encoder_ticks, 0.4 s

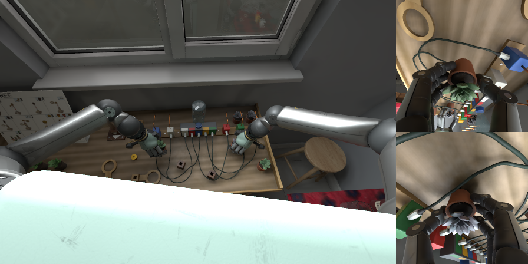R joints 66 40 -105 93 -47 -13 -27, 478 -151 799, 6 24 -97, -96 29 1, 47, tips 0 -35 145, 23 24 147, 0 30 146, -23 16 146. L joints 22 57 -44 115 -72 -27 -35, 392 230 863, 9 -25 -96, 94 34 -1, 47, tips 0 34 145, 23 -20 146, 0 -31 146, -23 -25 147. Torso joints 849. Base. Camera 120 9 1557, 48 6 -88, 12 -99 0
2799,2502,854,3106,1517,1896,1745,47,0,-35,145,23,24,147,0,30,146,-23,16,146,2293,2692,1545,3360,1227,1736,1651,47,0,34,145,23,-20,146,0,-31,146,-23,-25,147,849,0,0,2048

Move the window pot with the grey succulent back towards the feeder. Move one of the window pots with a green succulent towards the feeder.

2808,2502,842,3112,1523,1898,1752,32,0,-24,143,23,18,145,0,24,145,-23,9,145,2419,2563,1401,3279,1230,1681,1713,32,0,24,143,23,-14,145,0,-27,146,-23,-18,145,847,0,0,2048
